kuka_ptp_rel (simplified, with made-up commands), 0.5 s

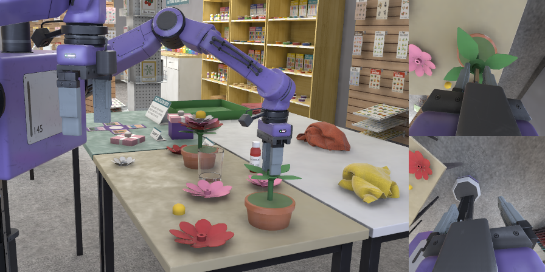R joints 152 67 61 126 -10 -126 101, 345 -246 341, 0 0 -100, 0 -100 0, 94. L joints 125 13 23 70 -10 -72 69, 614 220 150, 0 0 -100, 51 -86 0, 32. Torso joints 833. Base. Camera 688 -906 486, -21 95 -22, 97 22 2

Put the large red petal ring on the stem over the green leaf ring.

R: PTP_REL {A1 0.10, A2 0.12, A3 -0.01, A4 0.12, A5 0.06, A6 -0.07, A7 0.08}
L: PTP_REL {A1 3.25, A2 0.14, A3 0.29, A4 -0.12, A5 2.26, A6 -4.13, A7 1.06}
L: GRIP(29.1)
